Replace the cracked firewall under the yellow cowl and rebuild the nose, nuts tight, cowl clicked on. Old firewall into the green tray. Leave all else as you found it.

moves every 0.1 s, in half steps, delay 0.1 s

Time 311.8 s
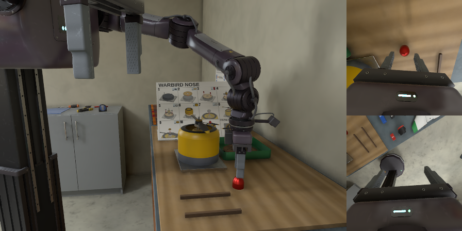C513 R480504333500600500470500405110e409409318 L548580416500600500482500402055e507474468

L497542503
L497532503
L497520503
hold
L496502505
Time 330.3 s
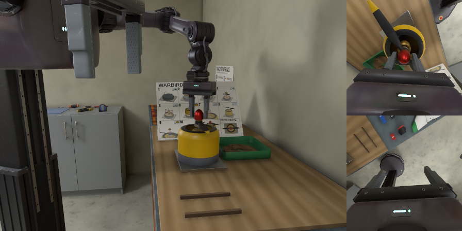C513 R480504333500600500470500405110e409409319 L523549466500600500408500540042e494455530

L499498502500382500500e501506498
L497500500500382500500
L497500500500382500500
Re509500502 L497500500500384500500e503506497
L499500502500384500500
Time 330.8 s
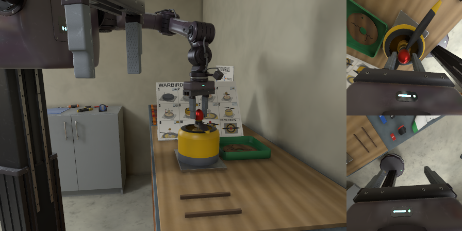C513 R480504333500600500470500405110e409409318 L523549466500600500424500435042e494458530

L497500500500382500500
L497500500499388502478
L497500500499424502500
L499500502500464500500e505498494
hold
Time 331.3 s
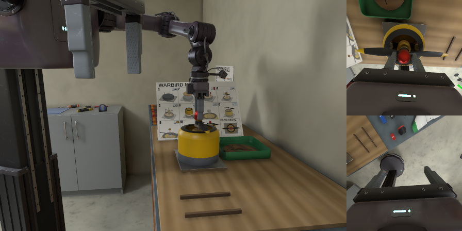C513 R480504333500600500470500405110e409409318 L523549466500600499512499401042e493460531

L497498500500498500500
hold
hold
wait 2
L497498500500550500500
L497498500500600500500
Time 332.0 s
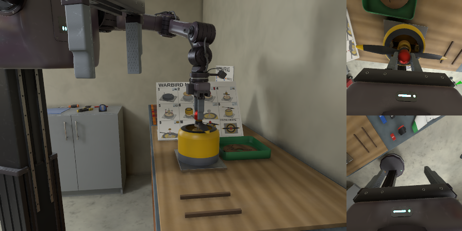C513 R480504333500600500470500405110e409409318 L523549466500600500517500401032e494459530

L497498500500616500500e508490494
L497498500500616500500
L498498499498618499500
L498498499498618499500e504490493
L497498500500618500500
